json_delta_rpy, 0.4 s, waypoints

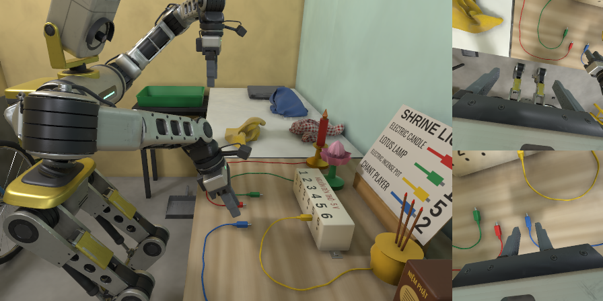R 468 -203 60, 43 3 -90, 6 -100 0, 32. L 392 95 308, 0 0 -100, 0 -100 0, 110. Base. Camera 463 -799 478, -3 91 -41, 100 4 1

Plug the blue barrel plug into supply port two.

{"right": {"position": {"x": 15.6, "y": 1.0, "z": -41.7}, "rotation": {"roll": -0.4, "pitch": 0.7, "yaw": -0.5}}, "base": {"forward": 0.1, "left": 0.0, "turn_left": 0.0}}
